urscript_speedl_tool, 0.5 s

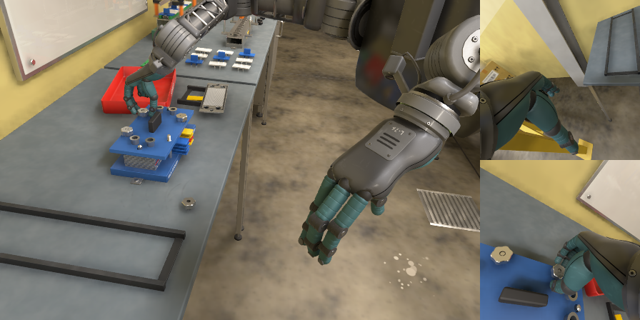R -234 447 877, 1 100 -1, -91 1 41, 34, tips 15 22 124, 24 71 125, 6 71 125, -10 40 66. L 146 304 325, 0 100 0, 85 0 53, 96, tips 15 12 123, 21 -106 124, 4 -106 125, -12 -107 122. Base. Camera 533, 3 56 83, 100 -5 0

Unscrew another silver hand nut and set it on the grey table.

speedl(in_tool([0.000, 0.001, -0.002, -0.02, 0.00, 1.35]), a=5) # right
rq_move(191) # right
set_thumb([0.000, 0.003, 0.000]) # right
set_index([0.000, -0.020, 0.000]) # right
set_middle([0.000, -0.015, 0.000]) # right
set_ring([0.000, 0.000, 0.000]) # right
speedl(in_tool([0.000, 0.000, 0.000, 0.00, 0.00, 0.00]), a=5) # left
rq_move(0) # left
set_thumb([0.000, 0.000, 0.000]) # left
set_index([0.000, 0.000, 0.000]) # left
set_middle([0.000, 0.000, 0.000]) # left
set_ring([0.000, 0.000, 0.000]) # left
set_base([0.000, 0.000, 0.000])
